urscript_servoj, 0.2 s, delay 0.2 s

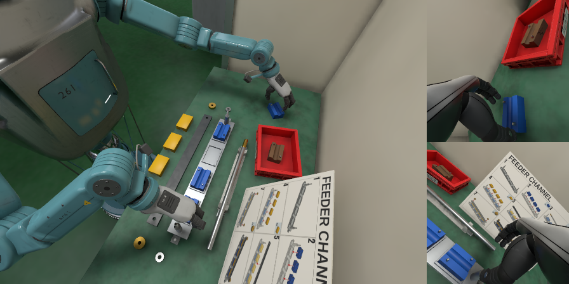R joints 45 28 -32 110 24 -94 37, 542 -196 128, 0 0 -100, 100 1 0, 60, tips 15 9 124, 21 84 125, 4 84 125. L joints 64 28 -37 47 42 -54 -19, 698 366 63, 8 23 -97, -95 31 0, 65, tips 15 -7 124, 21 -87 126, 4 -87 126. Torso joints 312. Base. Camera 642 -283 634, -18 53 -83, 94 35 3
servoj([0.7790, 0.4966, -0.5581, 1.9182, 0.4258, -1.6394, 0.6414]) # right
rq_move(96) # right
set_thumb([0.015, 0.009, 0.124]) # right
set_index([0.021, 0.084, 0.125]) # right
set_middle([0.004, 0.084, 0.125]) # right
servoj([1.1216, 0.4831, -0.6396, 0.8118, 0.7395, -0.9349, -0.3233]) # left
rq_move(82) # left
set_thumb([0.015, -0.007, 0.124]) # left
set_index([0.021, -0.087, 0.126]) # left
set_middle([0.004, -0.087, 0.126]) # left
set_torso([0.312])
set_base([0.000, 0.000, 0.0000])

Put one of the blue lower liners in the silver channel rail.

set_thumb([0.015, 0.010, 0.124]) # right
set_middle([0.004, 0.083, 0.125]) # right
servoj([1.1220, 0.4725, -0.6366, 0.8041, 0.6985, -0.9276, -0.2436]) # left
rq_move(81) # left
